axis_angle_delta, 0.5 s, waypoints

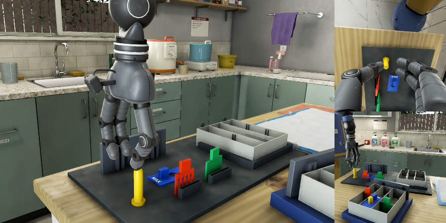R 535 -178 119, -3 6 -100, -34 94 7, 32, tips 0 -28 176, 15 27 178, -15 27 178. Camera 415 -683 333, 35 90 -25, 93 -36 2

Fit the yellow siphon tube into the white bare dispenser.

position: 2.1 -1.3 0.0; rotation: -0.55 -0.83 -0.01 0.3; thumb: 0.0 0.0 0.0; index: 0.0 0.0 0.0; middle: 0.0 0.0 0.0
